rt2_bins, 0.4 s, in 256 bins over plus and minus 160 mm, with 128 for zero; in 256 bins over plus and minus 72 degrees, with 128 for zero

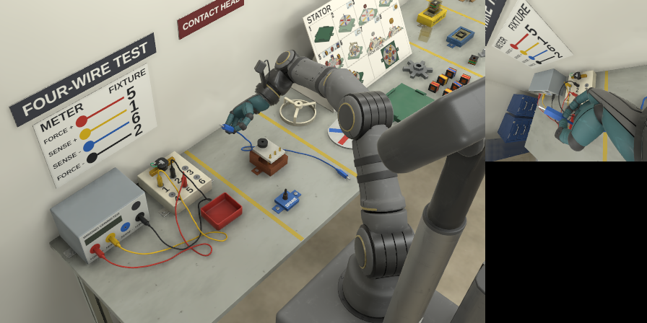R 507 -24 218, -43 89 -18, 74 23 -64, 0, tips 15 30 90, 16 45 92, 6 37 54. Base. Camera -186 640 1130, 49 -49 -72, -71 -70 -1

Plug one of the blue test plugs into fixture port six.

0 147 151 131 141 171 96 255 128 128 128 128 128 128 128 128 128 128 128 128
